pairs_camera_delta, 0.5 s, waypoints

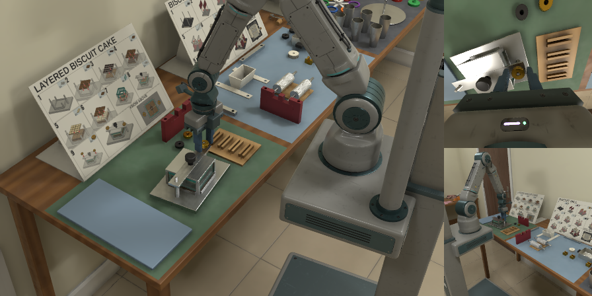R -50 -14 1720, -2 77 64, 63 -49 60, 37. Base. Camera 1982, 1 -77 -64

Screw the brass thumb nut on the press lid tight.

position x=+0 y=-1 z=+0 rotation rx=+0.8 ry=-46.4 rz=-39.4 | base forward=+0 left=+0 turn_left=+0.0
